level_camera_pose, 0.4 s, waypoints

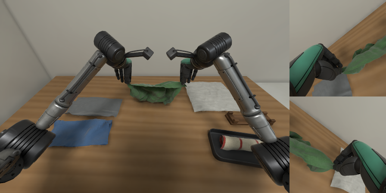R 167 286 436, 0 99 10, 3 -10 99, 0, tips 13 40 125, 17 52 126, 3 50 126, -13 47 122, -28 49 109. L -73 286 440, 1 100 10, -3 10 -100, 0, tips 13 -40 124, 19 -52 126, 4 -45 124, -13 -47 122, -28 -49 109. Base. Head 0 35. Camera 1337, 0 65 76, 100 0 0
R542571359500599510503490599000t500500500i500500500m500500500r500500500l500500500 L482572360501600510497510400000t500500500i500500500m500500500r500500500l500500500 B500500500 E500500

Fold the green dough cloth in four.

R542579351500600507502493600001t505526489i503485494m501492496l500501500 L481579352500600506497506400000t505479491i501516493m501504498r500499500
